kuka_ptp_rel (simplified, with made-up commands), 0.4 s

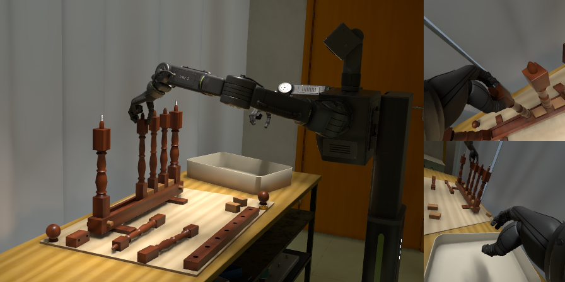R joints 105 83 -106 93 137 -55 -40, 494 -358 274, -1 40 -92, 77 59 25, 45, tips 13 11 105, 20 68 106, 5 68 106, -8 34 56, -18 33 50. L joints 110 39 -106 62 89 -57 32, 706 287 348, 7 -8 -99, -99 -9 -6, 31, tips 12 -16 105, 20 -58 106, 5 -60 105, -9 -36 47, -18 -35 42. Torso joints 746. Base. Camera -299 1967 658, 39 -90 -19, -91 -41 4

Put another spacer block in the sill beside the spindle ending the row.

L: PTP_REL {A1 7.62, A2 8.11, A3 -2.35, A4 15.83, A5 -6.92, A6 1.51, A7 9.85}
L: GRIP(54.8)
L: SET_thumb({thumb_x -0.1, thumb_y 9.5, thumb_z -0.5})
L: SET_index({index_x 0.0, index_y -13.3, index_z -0.5})
L: SET_middle({middle_x 0.0, middle_y -12.2, middle_z 0.0})
L: SET_ring({ring_x 0.3, ring_y 1.4, ring_z 6.6})
L: SET_little({little_x 0.1, little_y 2.1, little_z 4.8})
